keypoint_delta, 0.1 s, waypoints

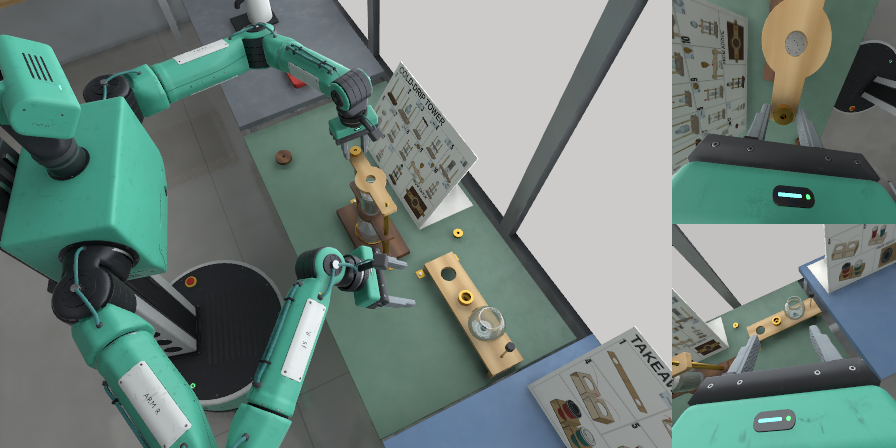R 69 867 344, 76 64 8, 11 -1 -99, 74. L -24 911 733, 0 100 -1, -92 0 -40, 39. Base. Camera 1215, -7 87 49, 100 8 0

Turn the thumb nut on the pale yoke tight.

R500500500 L500500500520500509480500491 B500501500
